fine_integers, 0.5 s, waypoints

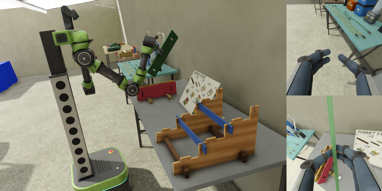R 646 -160 457, 73 40 -55, 31 -92 -25, 2, tips 0 -10 144, 12 10 146, -12 9 146. L 282 647 272, 44 69 -57, 85 -53 0, 19, tips 0 18 146, 12 -18 146, -12 -17 147. Base. Camera -17 -1588 692, 30 89 -35, 93 -36 -12
64572,-16034,45718,-24713,-2380,-12273,241,0,-1002,14415,1151,968,14615,-1151,929,14624,28192,64725,27172,-21439,-11836,-11173,1857,0,1813,14564,1151,-1758,14622,-1152,-1749,14694,0,0,0

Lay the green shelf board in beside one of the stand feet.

59502,-35585,45747,-24185,-3721,-20713,0,0,1606,12912,1152,-1376,13363,-1151,-1395,13404,28176,64698,27192,-21429,-11835,-11176,1849,0,1807,14567,1152,-1767,14617,-1151,-1739,14699,-16,-18,0
